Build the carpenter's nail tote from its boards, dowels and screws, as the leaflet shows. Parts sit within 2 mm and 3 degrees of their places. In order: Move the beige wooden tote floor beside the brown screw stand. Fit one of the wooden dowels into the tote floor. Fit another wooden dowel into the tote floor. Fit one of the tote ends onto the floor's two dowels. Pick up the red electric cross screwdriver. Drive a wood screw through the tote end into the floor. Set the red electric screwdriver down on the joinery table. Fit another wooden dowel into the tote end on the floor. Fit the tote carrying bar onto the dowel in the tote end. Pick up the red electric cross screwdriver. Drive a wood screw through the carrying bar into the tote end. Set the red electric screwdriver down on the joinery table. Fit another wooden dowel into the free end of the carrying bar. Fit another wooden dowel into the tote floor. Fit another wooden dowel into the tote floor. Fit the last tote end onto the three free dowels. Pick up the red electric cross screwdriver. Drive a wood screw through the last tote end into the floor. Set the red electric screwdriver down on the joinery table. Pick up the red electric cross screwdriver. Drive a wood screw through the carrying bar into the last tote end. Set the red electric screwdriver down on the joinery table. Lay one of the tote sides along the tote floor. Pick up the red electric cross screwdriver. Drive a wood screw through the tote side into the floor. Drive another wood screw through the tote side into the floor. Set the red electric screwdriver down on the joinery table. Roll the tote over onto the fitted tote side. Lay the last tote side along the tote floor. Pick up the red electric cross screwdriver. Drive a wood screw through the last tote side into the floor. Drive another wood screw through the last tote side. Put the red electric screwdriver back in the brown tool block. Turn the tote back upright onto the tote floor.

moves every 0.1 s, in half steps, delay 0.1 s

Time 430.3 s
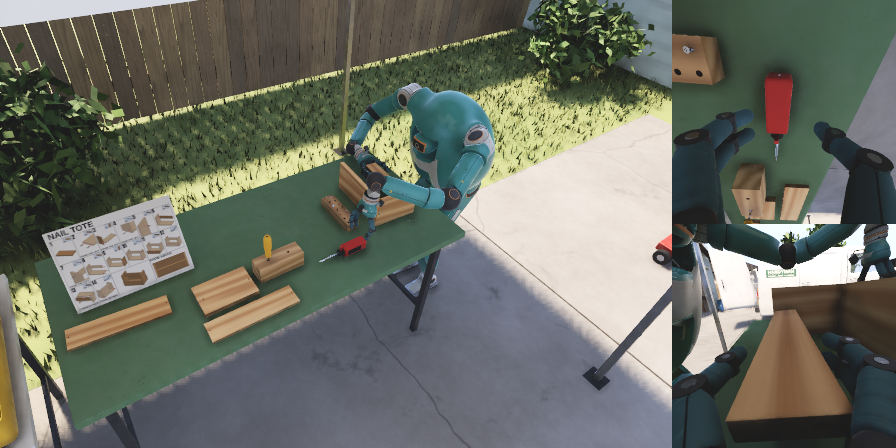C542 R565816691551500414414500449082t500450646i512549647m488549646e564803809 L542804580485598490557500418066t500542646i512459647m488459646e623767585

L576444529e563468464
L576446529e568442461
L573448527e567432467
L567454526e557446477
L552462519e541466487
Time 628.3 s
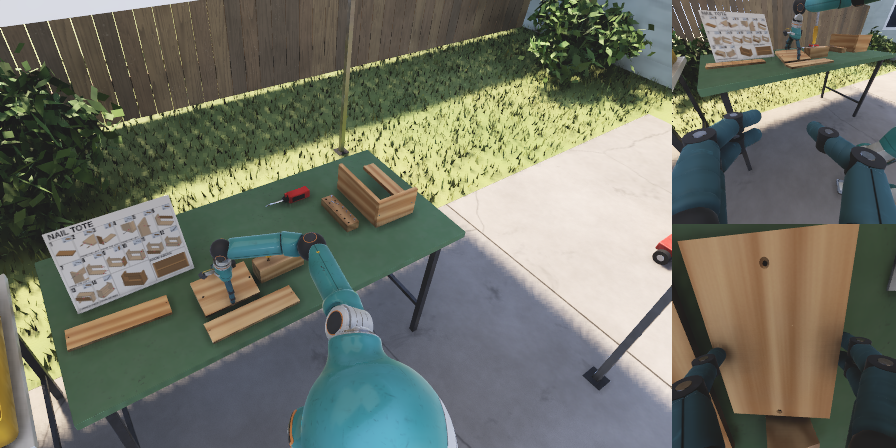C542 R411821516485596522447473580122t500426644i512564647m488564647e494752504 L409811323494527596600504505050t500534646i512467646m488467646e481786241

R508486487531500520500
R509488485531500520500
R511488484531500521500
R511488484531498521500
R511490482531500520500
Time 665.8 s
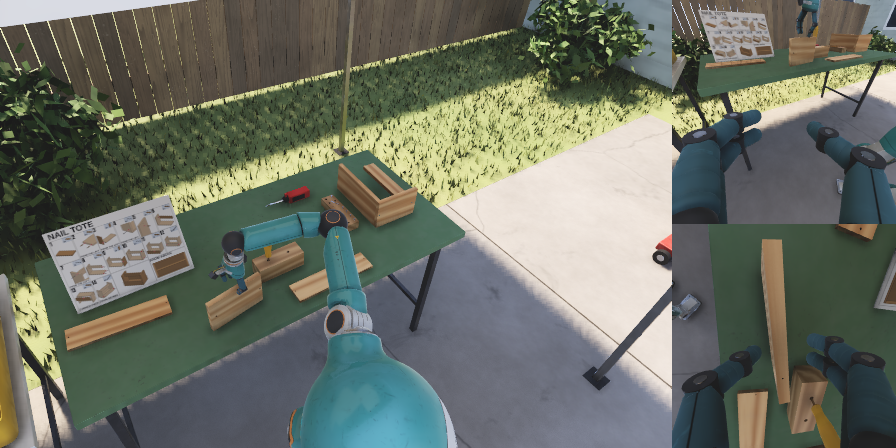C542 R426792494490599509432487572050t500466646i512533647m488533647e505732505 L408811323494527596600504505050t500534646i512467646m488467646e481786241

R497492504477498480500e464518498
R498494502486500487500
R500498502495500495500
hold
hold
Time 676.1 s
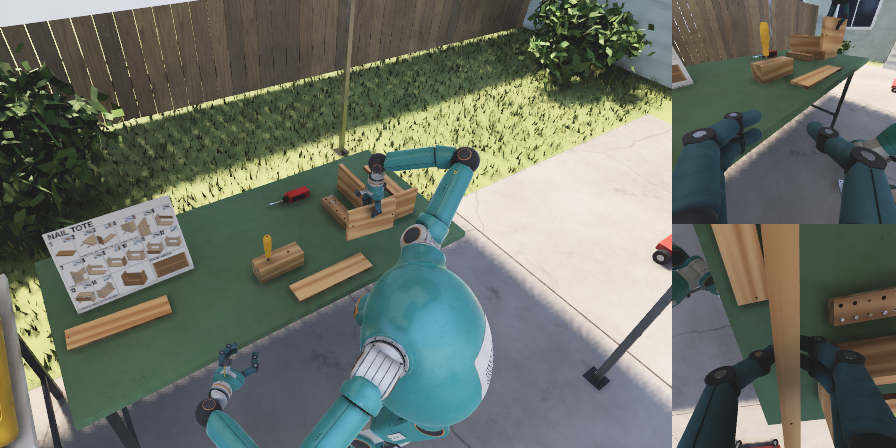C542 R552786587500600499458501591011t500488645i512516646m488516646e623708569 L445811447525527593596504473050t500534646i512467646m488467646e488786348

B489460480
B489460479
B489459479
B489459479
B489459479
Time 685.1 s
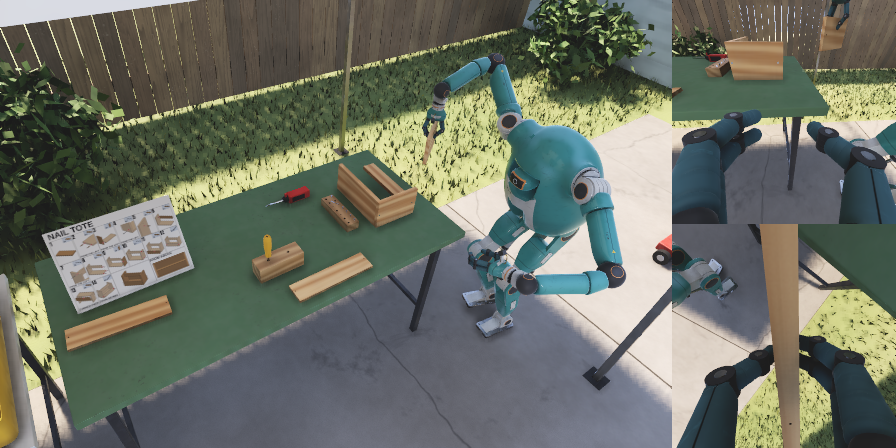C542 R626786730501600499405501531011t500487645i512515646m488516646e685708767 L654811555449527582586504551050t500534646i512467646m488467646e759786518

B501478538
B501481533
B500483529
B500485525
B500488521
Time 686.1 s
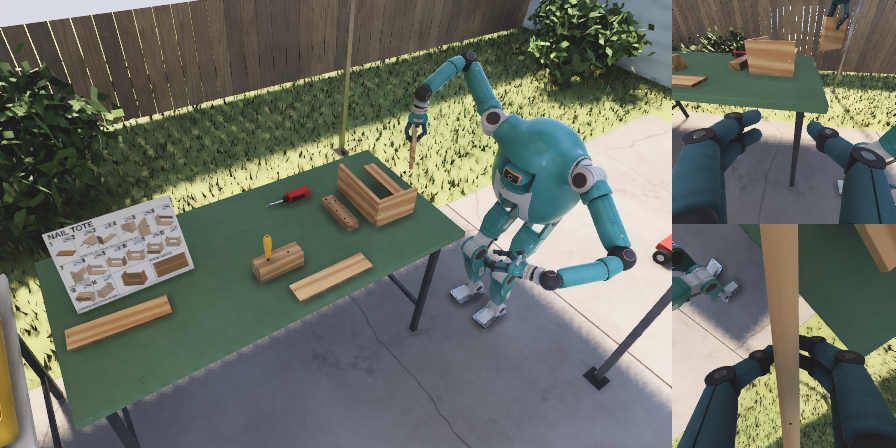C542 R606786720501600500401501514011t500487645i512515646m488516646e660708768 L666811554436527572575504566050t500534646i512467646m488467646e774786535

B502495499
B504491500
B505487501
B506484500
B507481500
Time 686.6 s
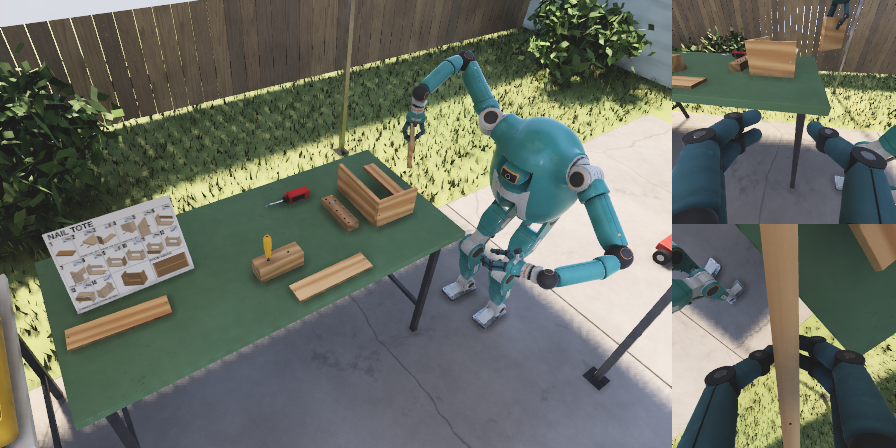C542 R603786723501600500401501514011t500487645i512515646m488516646e656708771 L662811556436527572575504566050t500534646i512467646m488467646e769786538

B509477500
B510474500
B511472500
B512470501
B513468501
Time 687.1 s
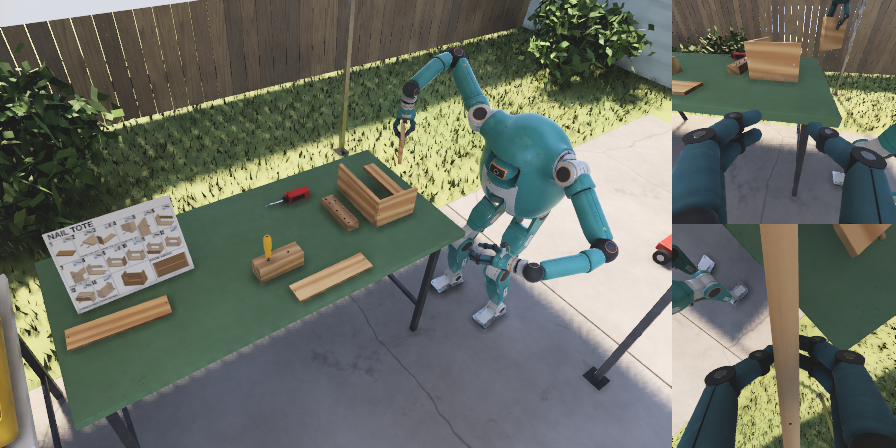C542 R591786731501600500401501514011t500487645i512515646m488516646e643708779 L650811565436527572575504566050t500534646i512467646m488467646e757786547

B513465500
B514464500
B514463500
B515462500
B515461500
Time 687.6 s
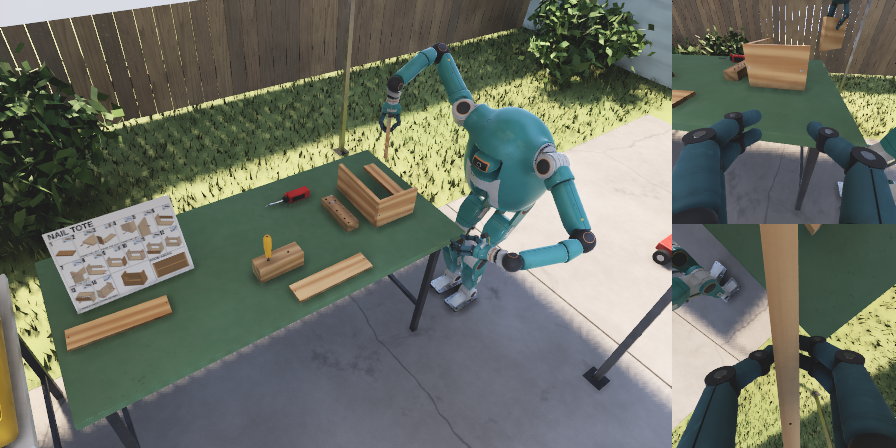C542 R574786743501600500401501514011t500487645i512515646m488516646e626708792 L633811577436527572575504566050t500534646i512467646m488467646e740786559

B515461500
B515461500
B515461501
B515462501
B514464500
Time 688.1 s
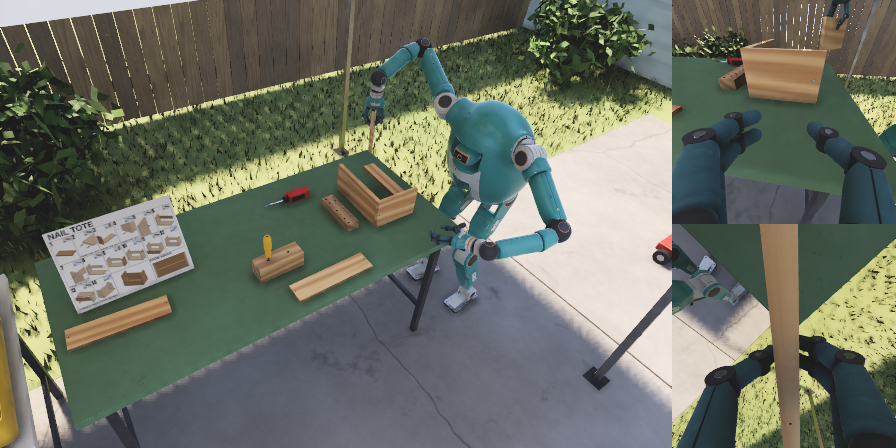C542 R555786756501600500401501514011t500487645i512515646m488516646e607708804 L615811589435527571575504566050t500534646i512467646m488467646e721786572

B513465500
B513467500
B512469500
B511471500
B510474500
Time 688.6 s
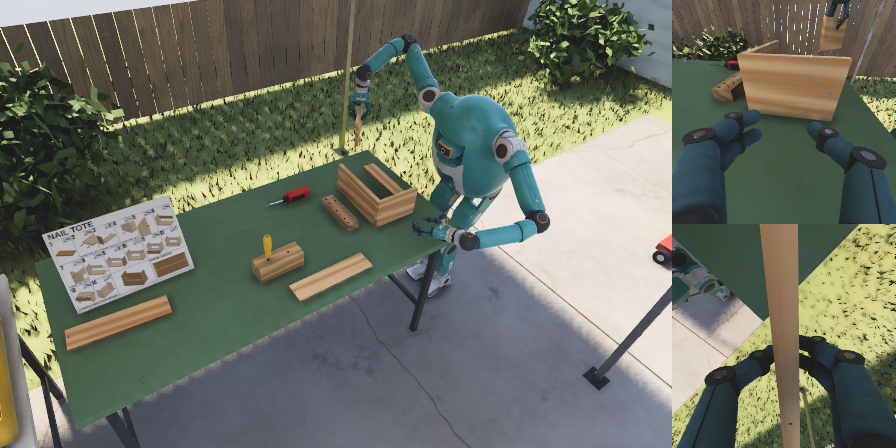C542 R539786767501600500401501514011t500487645i512515646m488516646e592708815 L599811601435527571575504566050t500534646i512467646m488467646e706786583

B509477500
B508480500
B507483501
B505487500
B504490500
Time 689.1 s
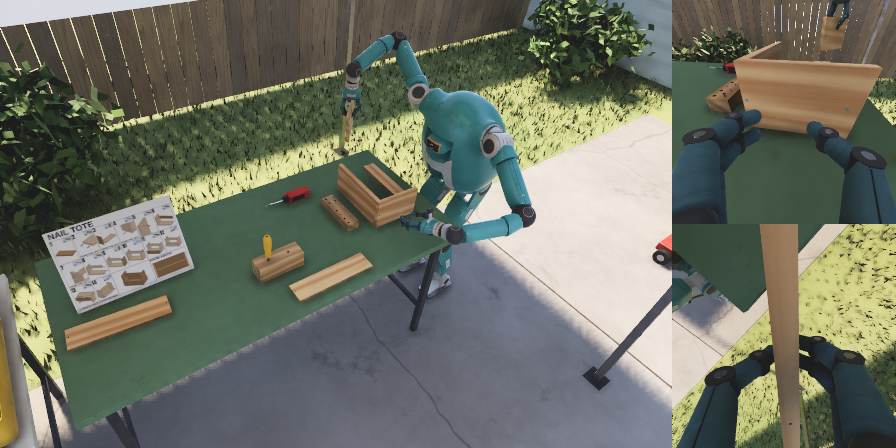C542 R529786774501600500401501514011t500487645i512515646m488516646e583708821 L589811607435527571575504566050t500534646i512467646m488467646e697786589

B502494500
hold
hold
hold
hold
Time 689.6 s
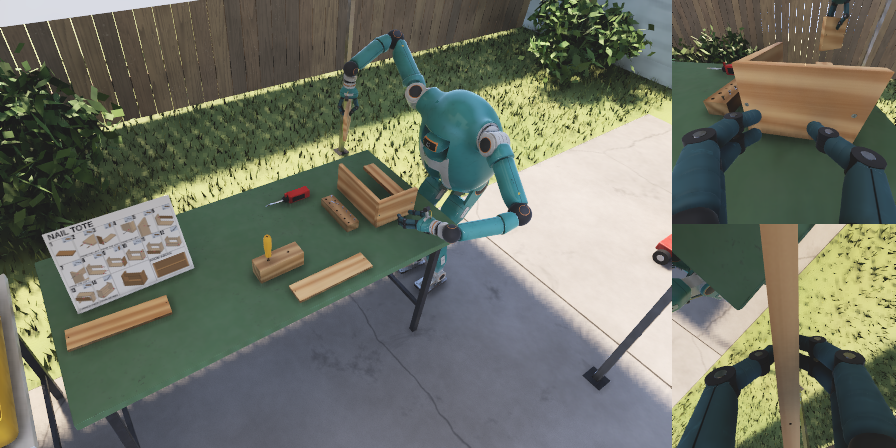C542 R528786775501600500401501514011t500487645i512515646m488516646e581708822 L588811609435527571575504566050t500534646i512467646m488467646e696786590

hold
L482502497
L463506494
L441510490502502500500
L429514488
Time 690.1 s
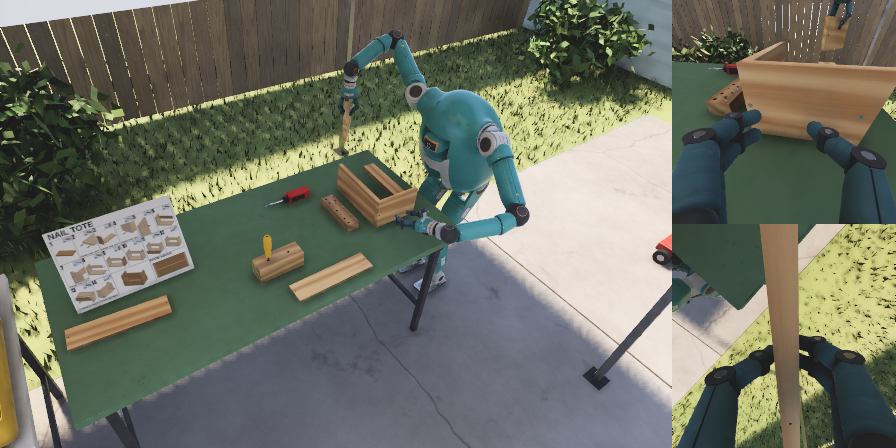C542 R527786775501600500401501514011t500487645i512515646m488516646e581708822 L582812608436527572575504566050t500534646i512467646m488467646e688789590

L439510490
L457506493500500502500
L478504496
hold
hold
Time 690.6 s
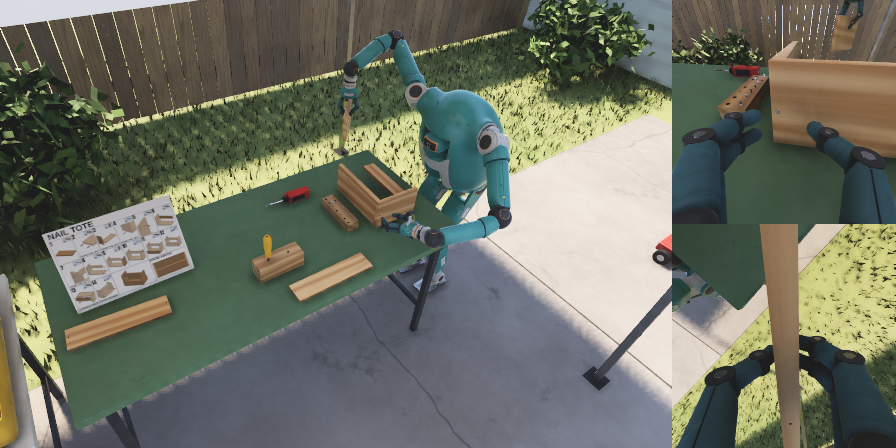C542 R527786775501600500401501514011t500487645i512515646m488516646e581708822 L570814605436526573576504565050t500534646i512467646m488467646e677791590

hold
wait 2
L500500498
Rt500533480i500467480
hold
hold
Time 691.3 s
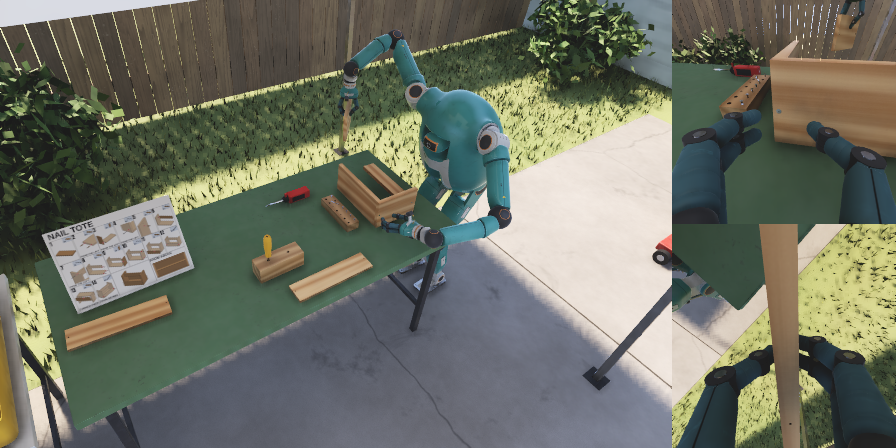C542 R527786775501600500401501514011t500487645i512515646m488515646e581708822 L570814605436526572575504565050t500534646i512467646m488467646e677791590

L494504509
L488508520
L484508524
L486508522
L492506513
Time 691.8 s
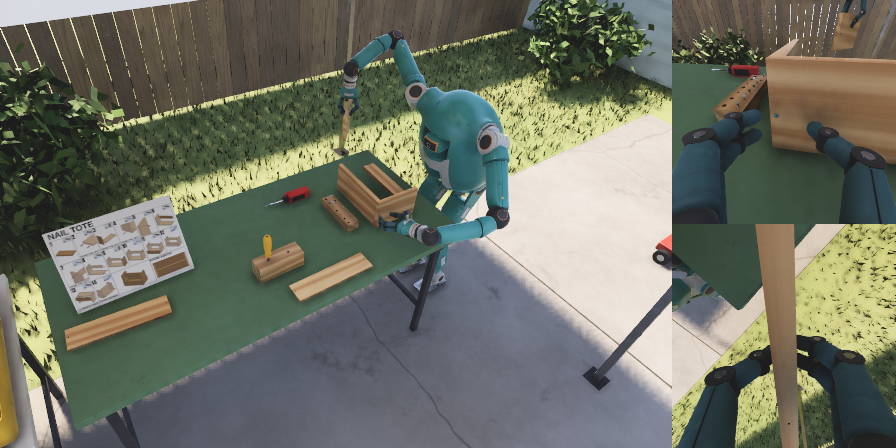C542 R527786775501600500401501514011t500487645i512515646m488515646e581708822 L567815610436526572576504565050t500534646i512467646m488467646e675793591

hold
hold
R501500484500486500500
R501504468500472500500
R501506460500464500500 L500500500
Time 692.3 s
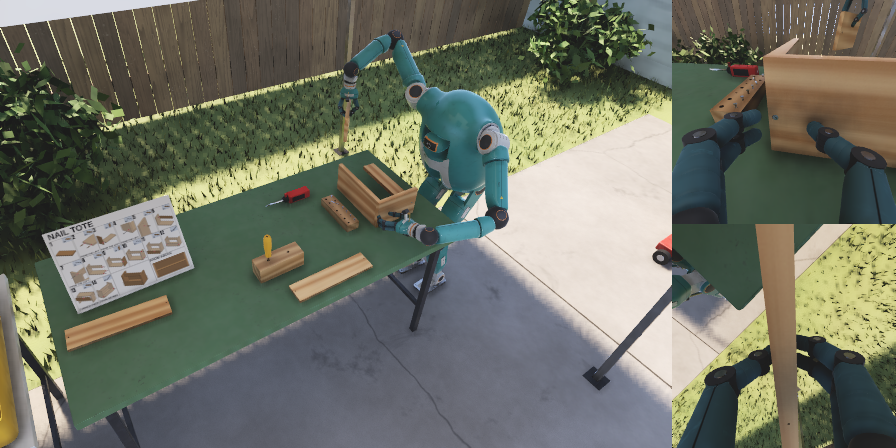C542 R528787772501600500400501504011t500487645i512515646m488515646e579709822 L567816610436526572575504565050t500534646i512467646m488467646e675793591

R501504460500462500500
R503504460498462500500
R503504458498462500500
R501504458498462500500
R501504458500462500500
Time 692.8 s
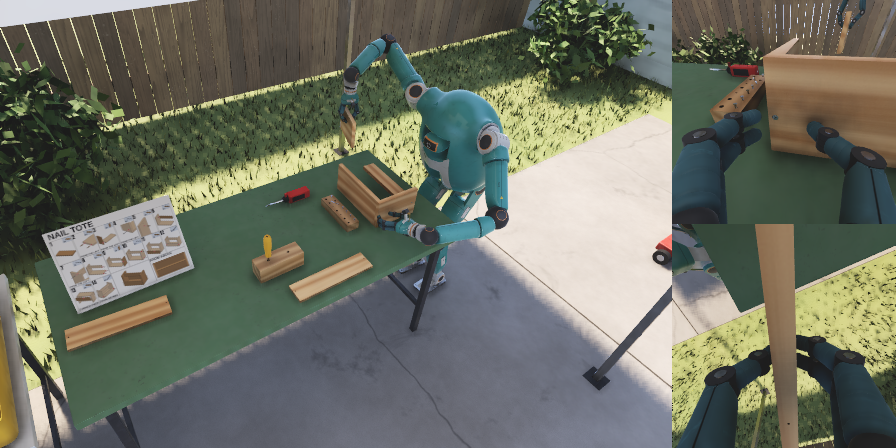C542 R528788761501600499405501468011t500487645i512515646m488515646e570714820 L567816610436526572575504565050t500534646i512467646m488467646e675793591

R501506460500462500500t500534479i500468481m500469483
R503506460498462500500
R501504458498464500500
R501504458500464502500
R501506460500462500500
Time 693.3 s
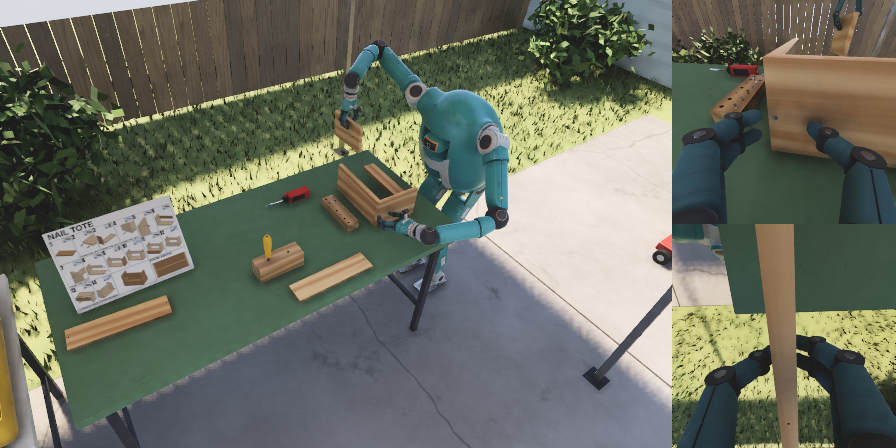C542 R529790749501600499422500438011t500487645i512515646m488515646e560721817 L567816610436526572575504565050t500534646i512467646m488467646e675793591

R503506460498462500500
R503504460498462500500
R503504458500462502500
R501504458500462500500
R501506458500462500500
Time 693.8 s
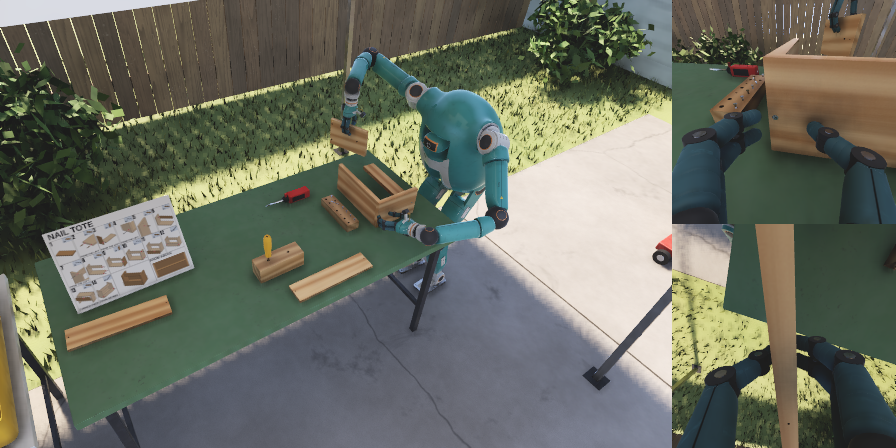C542 R529792738501600499449500414011t500487645i512515646m488515646e550729811 L567816610436526572575504565050t500534646i512467646m488467646e675793591

R501506460498464500500
R503504460498464500500
R501504460500462502500e470520464
R501506458500462502500
R501504458498462500500
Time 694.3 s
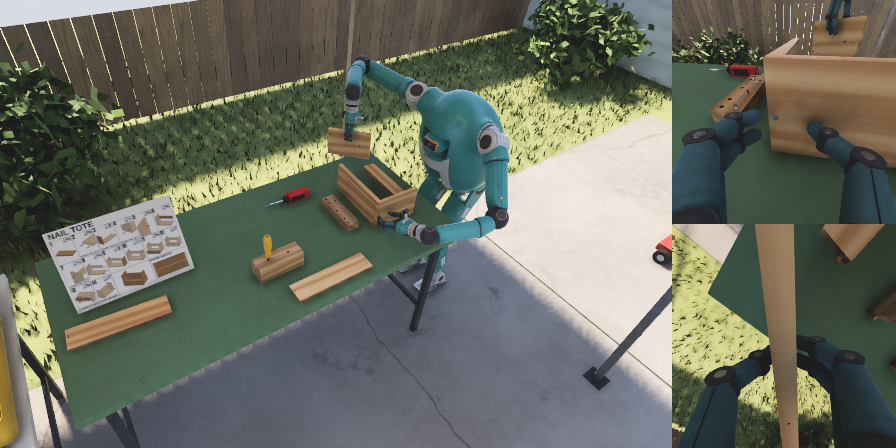C542 R530793727500600499482499402011t500487645i512515646m488515646e541736802 L567816610436526572575504565050t500534646i512467646m488467646e675793591

R503506460498462500500
R503504460500462502500
R503504460500464500500
R501504460500464500500
R501506460498462500500
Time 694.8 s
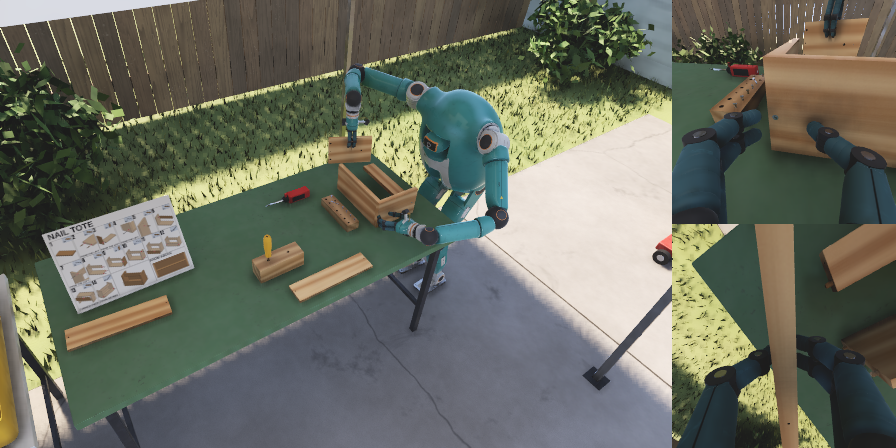C542 R530795716501600499517498402011t500487645i512515646m488515646e535742791 L567816610436526572575504565050t500534646i512467646m488467646e675793591

R503506460498462500500
R503506460500462502500
R503508460500462502500
R504512464500466500500
R505520470500478500500
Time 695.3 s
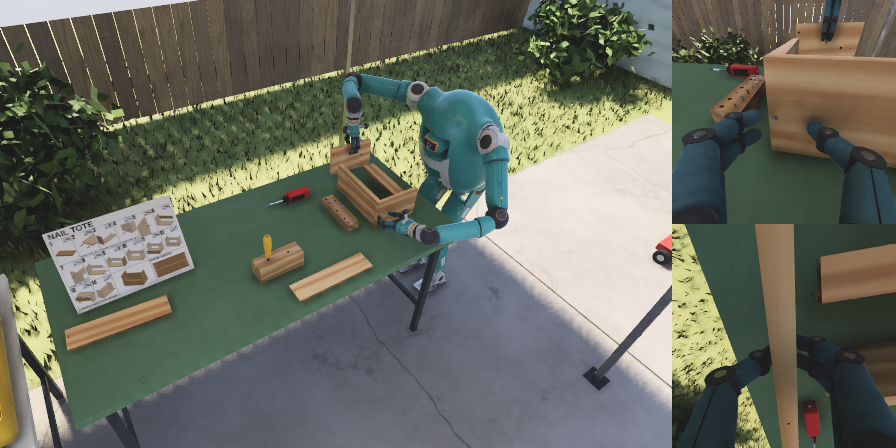C542 R531798706501600499550498414011t500487645i512515646m488515646e531748781 L567816610436526572575504565050t500534646i512467646m488467646e675793591

R506530477
R507534483
R508532487
R505518493
hold
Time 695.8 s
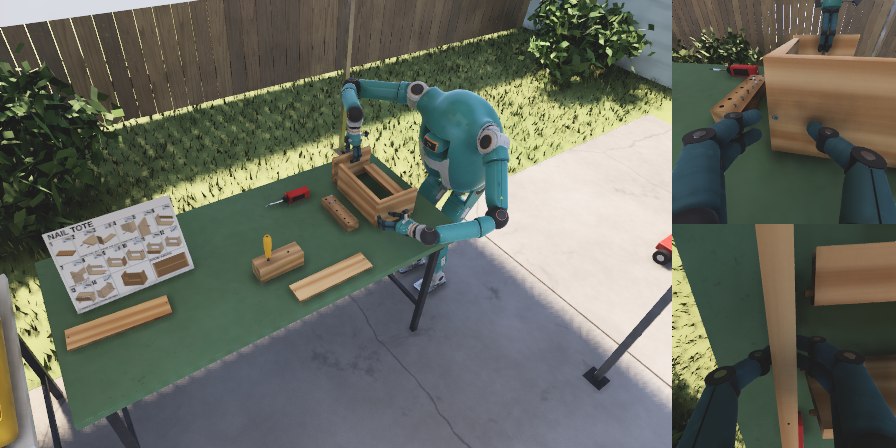C542 R533805701501600499553498415011t500487645i512515646m488515646e529753777 L567816610436526572575504565050t500534646i512467646m488467646e675793591

hold
R507502493e497496493
R515506486498500502500
R512508488
R505508493
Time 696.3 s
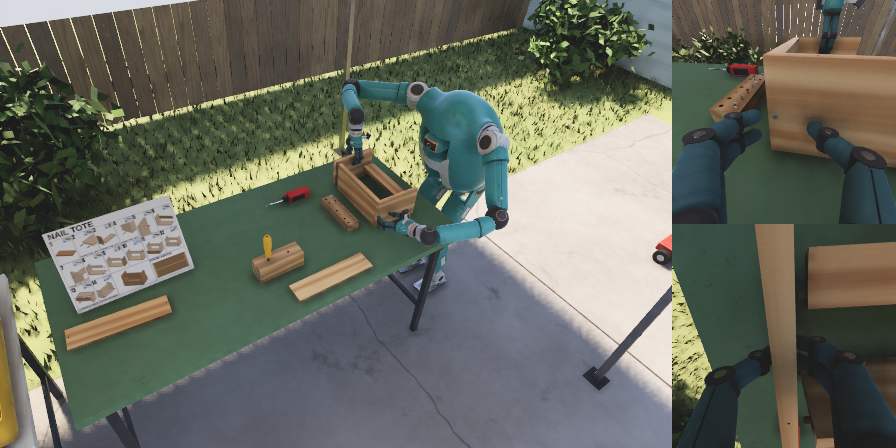C542 R535807699500600498553498415011t500487645i512515646m488515646e529753775 L567816610436526572575504565050t500534646i512467646m488467646e675794591

R502508498
hold
hold
R504502499 L500500502
R507500497502502500500 L497500504
R507500495 L497500504
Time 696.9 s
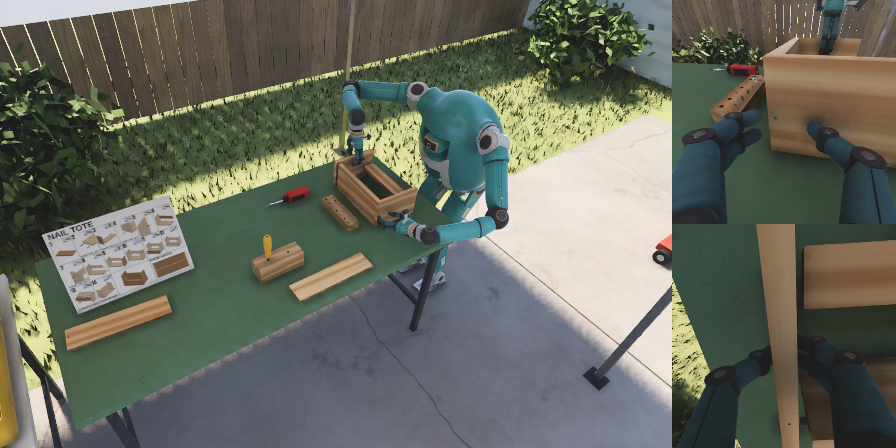C542 R535807698500600498553498415011t500487645i512515646m488515646e529753774 L567816611436526572575504565050t500534646i512467646m488467646e675794591

R507498493 L497500504
R505498495
R505498495
R503498494
R505498493
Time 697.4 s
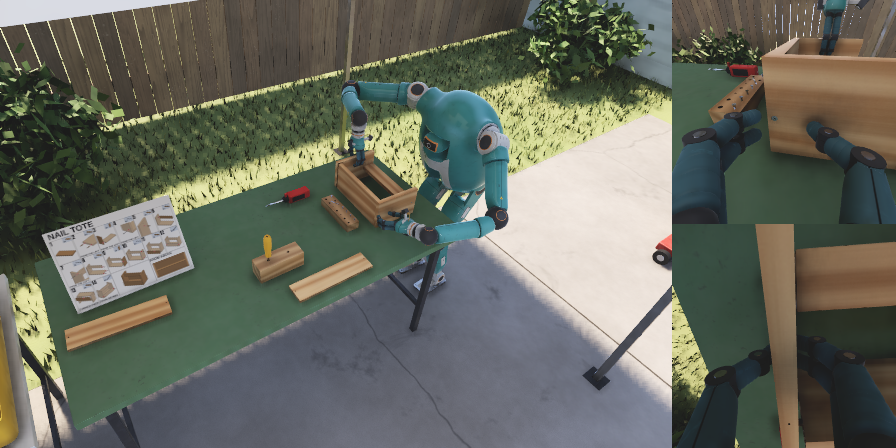C542 R537807697500600499552499415011t500487645i512515646m488515646e529754772 L567816611436526572576504565049t500534645i512467646m488467646e675794591

hold
Rt500535478i500469482m500470484 Lt500501500
R503498494
hold
R501500494t500528485i500476488m500477489
R503500496t500510496i500491497m500492497 L503498496e501492496
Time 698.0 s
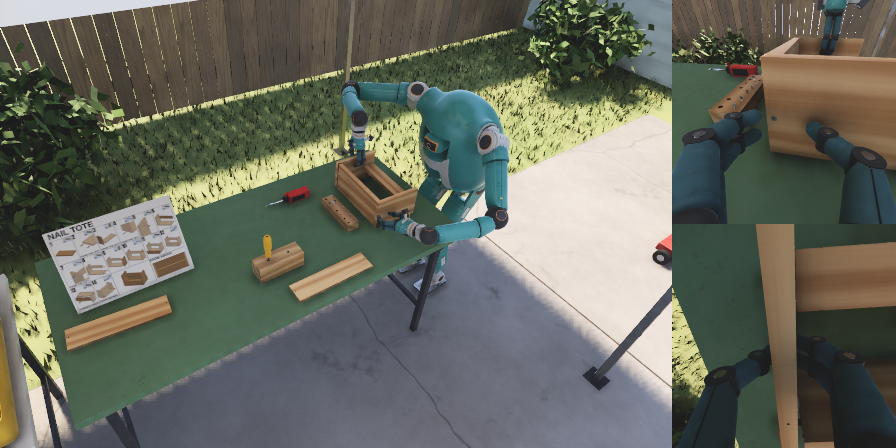C542 R537807697500600499552499415011t500486645i512514646m488515646e528754772 L567816611436526572576504565049t500533645i512467646m488467646e675794591

R502498500500500500500t500499500i500501500m500501500 L505498493t500502501
Rt500498500i500502500m500502500 L503500492
Rt500497500i500503500m500503500
Rt500497500i500504500m500504500 Lt500499499
Rt500486499i500512500m500512500
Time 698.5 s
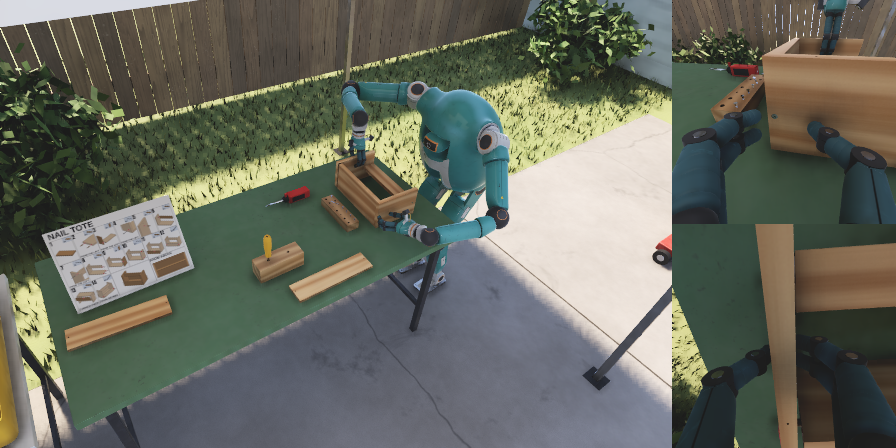C542 R537807697500600499552499415018t500483646i512518646m488518646e528753772 L567816610436526572576504565051t500535646i512467646m488467646e675793591

Rt500483499i500515500m500515500
Rt500486500
hold
hold
R500488500
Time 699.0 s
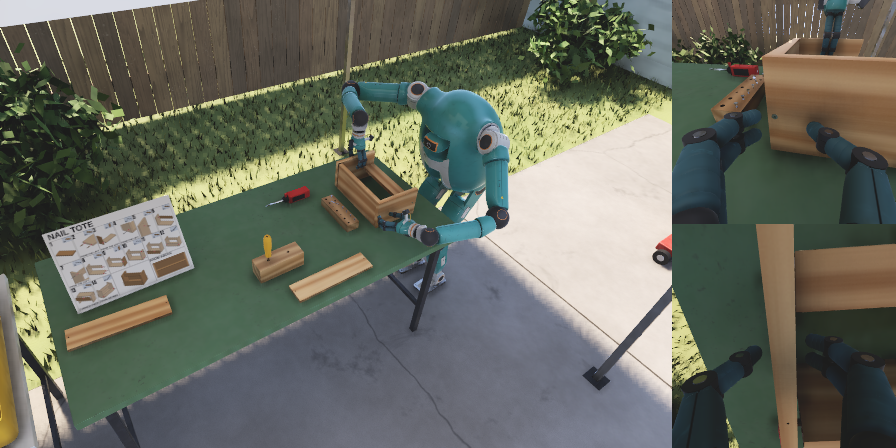C542 R537807697500600499552499415050t500466645i512533646m488533646e529753772 L567816610436526572575504565049t500534645i512467646m488467646e675793591

R500468500
R498448500m500500501
R496436497
R491442494496506497500
R481460493491514492500
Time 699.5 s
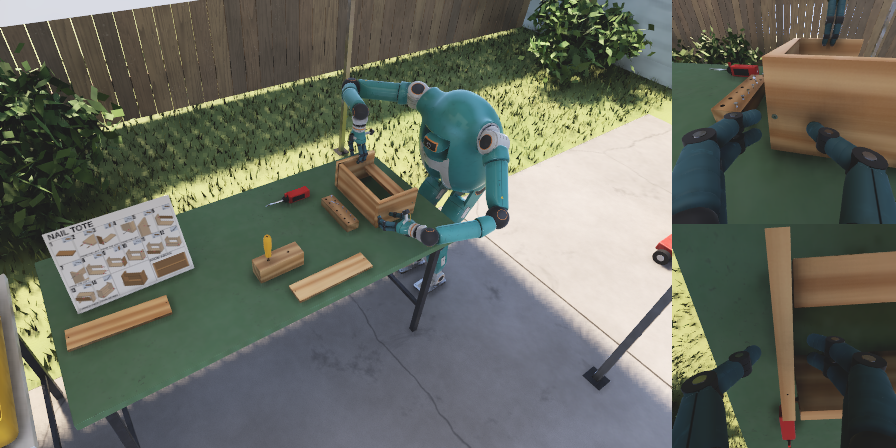C542 R537795697500600498552499415051t500466646i512533646m488533647e528748771 L567816610436526572575504565049t500534645i512467646m488467646e675793591

R469476491488522490500 L500500500
R462486487484528489500
R458490485482530487500
R456492484482530487500
R456494486482530487500
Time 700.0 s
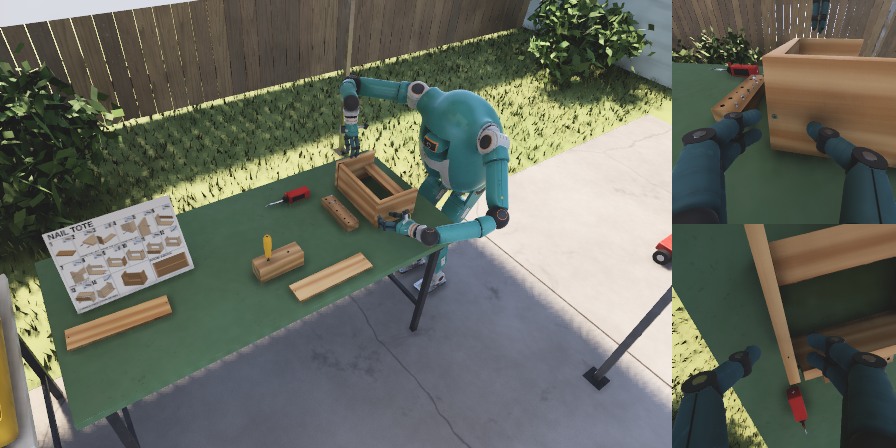C542 R528789693509598484530482406051t500466646i512533646m488533647e529748776 L567816610436526572575504565049t500534645i512467646m488467646e675793591

R458496487480530486500
R463500490482528485500
R471502493483528483500
R475504494483528481500
R474506496483526479500e506508521
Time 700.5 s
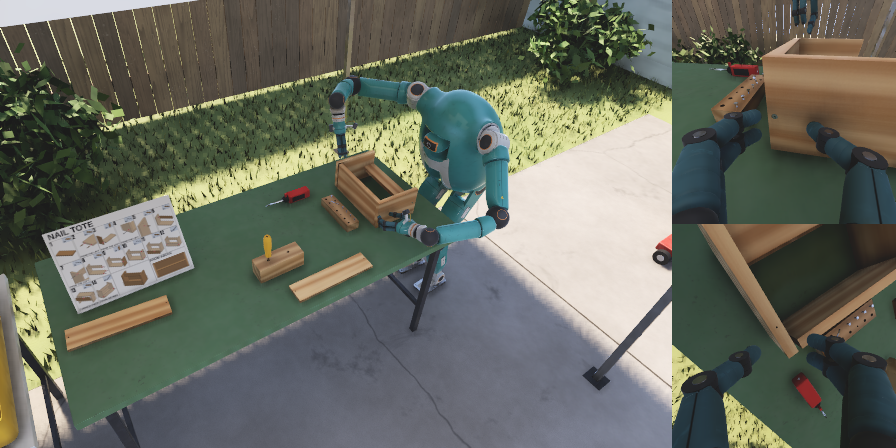C542 R518789689516592465500464407051t500466646i512533646m488533647e530751780 L567816610436526572575504565049t500534645i512467646m488467646e675793591

R476506496483526479500
R478508498483526479500
R480512501485526479500
R482516501486526477500
R486516502486524475500
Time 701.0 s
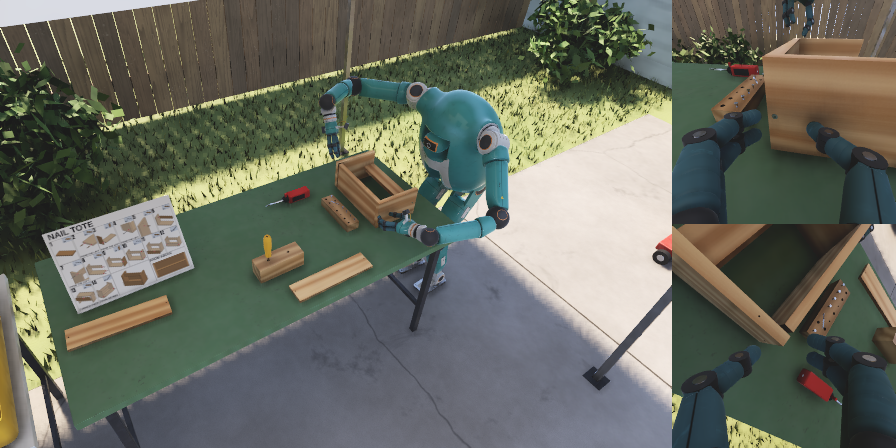C542 R512791688524582447470455416051t500466646i512533646m488533647e532755786 L567816610436526572575504565049t500534645i512467646m488467646e675793591

R487518504486522473500
R491518505486520473500
R493522505487520471500
R495522507487520471500
R496524510487522471500
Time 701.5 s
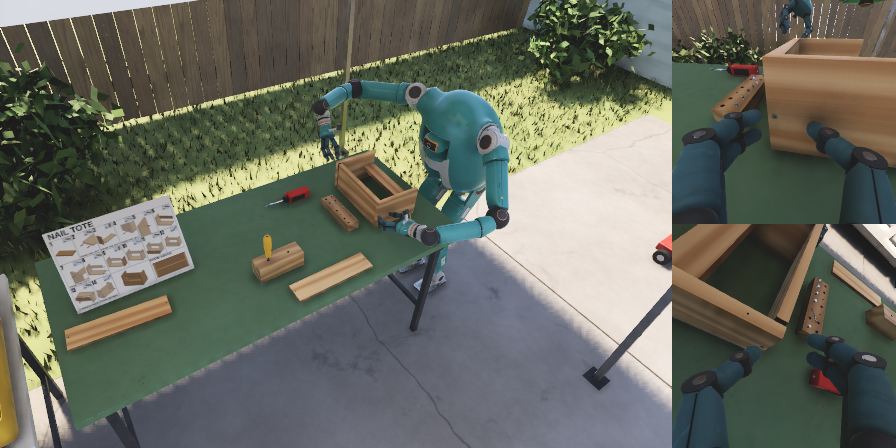C542 R510796689531567432442457431051t500466646i512533646m488533647e535762790 L567816610436526572575504565049t500534645i512467646m488467646e675793591

R498526510487520471500
R500530512487518471500
R504532513489516470500
R509538516489514468500
R511540518488512465500e518534513
